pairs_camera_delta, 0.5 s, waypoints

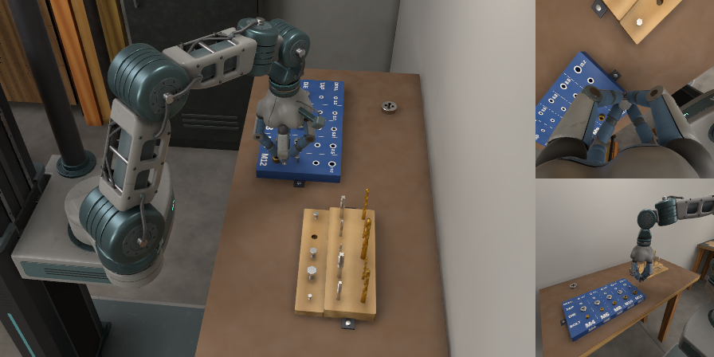R 35 -61 1292, 2 70 71, -100 -4 7, 16, tips 0 -17 157, 17 0 157, 0 18 157, -17 0 158. Base. Camera 980, -2 -70 -71

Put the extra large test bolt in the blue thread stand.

position x=-16 y=-25 z=+46 rotation rx=+0.1 ry=-3.5 rz=-3.6 grip=-15 thumb thumb_x=+0 thumb_y=+7 thumb_z=-3 index index_x=-12 index_y=+0 index_z=-6 middle middle_x=+0 middle_y=-11 middle_z=-6 ring ring_x=+12 ring_y=+0 ring_z=-6
